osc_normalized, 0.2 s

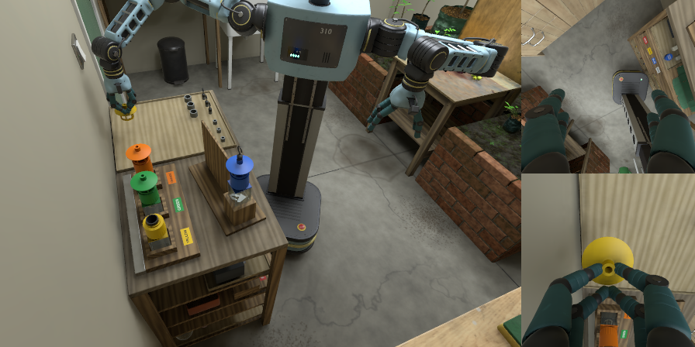R 281 -633 1002, 0 -1 -100, -60 80 -1, 11, tips 18 -13 130, 19 14 131, -19 5 130, -19 -4 130. L 341 277 1153, 0 0 -100, 0 -100 0, 112, tips 19 66 131, 19 -66 131, -19 -66 131, -19 66 131. Base. Camera 1124 4 1708, -67 -9 -74, -19 98 5

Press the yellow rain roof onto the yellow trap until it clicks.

[0.114, 0.108, 0.140, 0.012, -0.002, 0.028, 1.00, 0.000, 0.000, 0.000, 0.000, 0.000, 0.000, 0.000, 0.000, 0.000, 0.000, 0.000, 0.000, 0.000, 0.000, 0.000, 0.000, 0.000, 0.000, -1.00, 0.000, 0.000, 0.000, 0.000, 0.000, 0.000, 0.000, 0.000, 0.000, 0.000, 0.000, 0.000, 0.000, 0.000, 0.000]
